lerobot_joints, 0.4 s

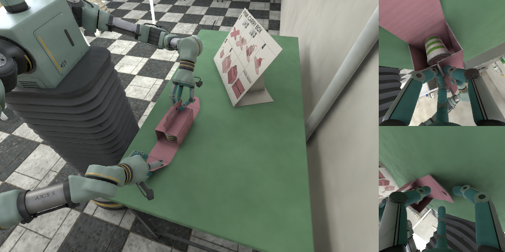R joints 50 72 -66 104 -86 60 -14, 448 -295 837, 19 63 -75, -94 -11 -33, 51, tips 0 -34 146, 29 17 147, -29 17 146. L joints 62 17 -59 80 -114 91 11, 515 -59 890, -17 -68 -71, 97 -24 0, 0, tips 0 11 145, 1 -2 143, -8 -3 143. Torso joints 333. Base. Camera 657 -609 1438, -12 64 -76, 99 12 -6
{"right_j1.pos": 49.9, "right_j2.pos": 72.3, "right_j3.pos": -66.0, "right_j4.pos": 104.1, "right_j5.pos": -86.4, "right_j6.pos": 60.1, "right_j7.pos": -14.1, "right_grip.pos": 36, "right_thumb_x.pos": 0.0, "right_thumb_y.pos": -33.9, "right_thumb_z.pos": 146.3, "right_index_x.pos": 28.8, "right_index_y.pos": 16.7, "right_index_z.pos": 146.6, "right_middle_x.pos": -29.3, "right_middle_y.pos": 16.6, "right_middle_z.pos": 146.3, "left_j1.pos": 62.0, "left_j2.pos": 17.2, "left_j3.pos": -58.9, "left_j4.pos": 80.5, "left_j5.pos": -113.6, "left_j6.pos": 91.4, "left_j7.pos": 11.4, "left_grip.pos": 0, "left_thumb_x.pos": 0.0, "left_thumb_y.pos": 11.4, "left_thumb_z.pos": 144.8, "left_index_x.pos": 0.9, "left_index_y.pos": -2.5, "left_index_z.pos": 143.2, "left_middle_x.pos": -8.2, "left_middle_y.pos": -3.3, "left_middle_z.pos": 142.7, "t1.pos": 333.0, "forward.pos": 0.0, "left.pos": 0.0, "turn_left.pos": 0.0}

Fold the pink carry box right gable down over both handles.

{"right_j1.pos": 56.4, "right_j2.pos": 72.1, "right_j3.pos": -64.3, "right_j4.pos": 108.7, "right_j5.pos": -89.9, "right_j6.pos": 66.1, "right_j7.pos": -6.5, "right_grip.pos": 37, "right_thumb_x.pos": 0.0, "right_thumb_y.pos": -34.2, "right_thumb_z.pos": 146.9, "right_index_x.pos": 29.1, "right_index_y.pos": 17.0, "right_index_z.pos": 146.7, "right_middle_x.pos": -28.8, "right_middle_y.pos": 17.1, "right_middle_z.pos": 146.9, "left_j1.pos": 61.0, "left_j2.pos": 17.2, "left_j3.pos": -58.6, "left_j4.pos": 80.3, "left_j5.pos": -113.5, "left_j6.pos": 90.5, "left_j7.pos": 10.8, "left_grip.pos": 17, "left_thumb_x.pos": -0.5, "left_thumb_y.pos": -13.1, "left_thumb_z.pos": 128.3, "left_index_x.pos": -22.0, "left_index_y.pos": 14.4, "left_index_z.pos": 120.1, "left_middle_x.pos": 17.2, "left_middle_y.pos": 10.5, "left_middle_z.pos": 121.5, "t1.pos": 332.8, "forward.pos": 0.0, "left.pos": 0.0, "turn_left.pos": 0.0}
